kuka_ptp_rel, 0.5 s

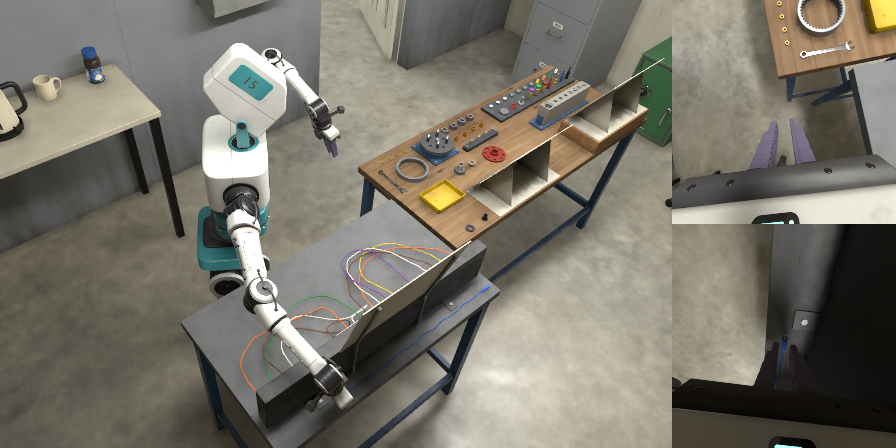R joints 45 84 -64 35 -59 81 -85, 306 -725 46, 19 25 -95, -51 85 12, 19. L joints 119 62 -119 127 -99 80 -87, 423 291 161, 26 14 -95, 47 -88 1, 22. Torso joints 383. Base. Camera 109 -1515 1716, 13 66 -74, 99 -14 4

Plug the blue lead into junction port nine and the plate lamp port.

R: PTP_REL {A1 -2.19, A2 -2.04, A3 -0.58, A4 -0.62, A5 1.68, A6 -2.71, A7 -0.39}
